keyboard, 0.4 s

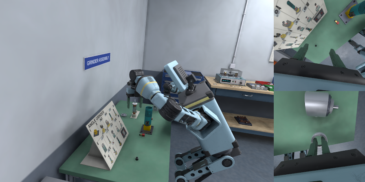R 350 681 1732, 0 100 1, 21 0 98, 14. L 16 440 1074, 1 100 -1, 95 0 31, 72. Base. Camera 755, 2 30 95, 100 -7 0

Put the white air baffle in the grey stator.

R> a46 r51 s88 z3
